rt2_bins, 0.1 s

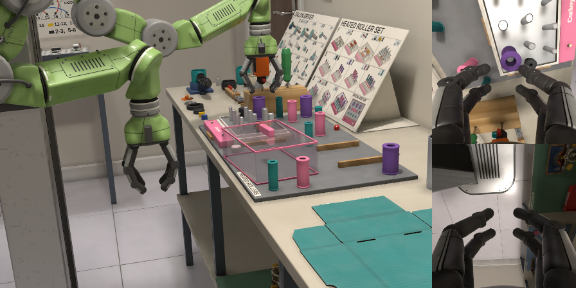R 139 -174 813, 0 0 -100, 100 -3 0, 29, tips 19 -22 147, 18 22 146, -18 22 147, -18 -22 146. L 508 260 897, 0 0 -100, -96 26 0, 42, tips 18 29 146, 18 -29 146, -18 -29 147, -18 28 147. Base. Camera 51 -1343 1245, 18 94 -29, 98 -21 -6

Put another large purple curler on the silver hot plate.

0 128 128 128 128 128 128 197 128 128 128 128 128 128 128 128 128 128 128 128 146 133 128 128 128 128 172 128 128 128 128 128 128 128 128 128 128 129 128 128 128 128
